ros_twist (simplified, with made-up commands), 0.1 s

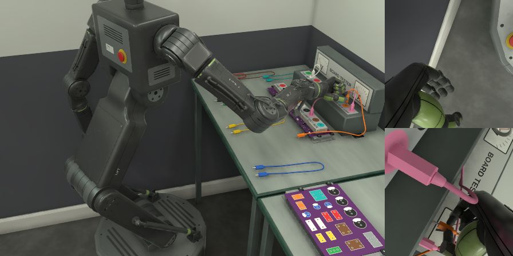R 645 -469 920, 53 -83 -19, 84 54 -3, 1, tips 17 35 107, 18 57 109, 7 45 63, -10 44 56, -22 42 51. L -161 304 439, -69 -32 -65, -40 -58 71, 36, tips 15 -21 124, 21 -72 126, 4 -73 125, -12 -73 122, -27 -75 109. Base. Camera -649 -1121 1668, 52 65 -55, 77 -63 -1

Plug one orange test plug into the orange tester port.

right_twist: {linear: {x: -0.004, y: 0.000, z: -0.014}, angular: {x: 0.00, y: 0.00, z: 0.00}}
right_gripper: {position: 0.000}
right_thumb: {thumb_x: 0.000, thumb_y: 0.000, thumb_z: 0.000}
right_index: {index_x: 0.000, index_y: 0.000, index_z: 0.000}
right_middle: {middle_x: 0.000, middle_y: 0.000, middle_z: 0.000}
right_ring: {ring_x: 0.000, ring_y: 0.000, ring_z: 0.000}
right_little: {little_x: 0.000, little_y: 0.000, little_z: 0.000}
left_twist: {linear: {x: 0.000, y: 0.000, z: 0.000}, angular: {x: 0.00, y: 0.00, z: 0.00}}
left_gripper: {position: 0.037}
left_thumb: {thumb_x: 0.000, thumb_y: 0.000, thumb_z: 0.000}
left_index: {index_x: 0.000, index_y: 0.000, index_z: 0.000}
left_middle: {middle_x: 0.000, middle_y: 0.000, middle_z: 0.000}
left_ring: {ring_x: 0.000, ring_y: 0.000, ring_z: 0.000}
left_little: {little_x: 0.000, little_y: 0.000, little_z: 0.000}
cmd_vel: {linear: {x: 0.000, y: 0.000}, angular: {z: 0.00}}
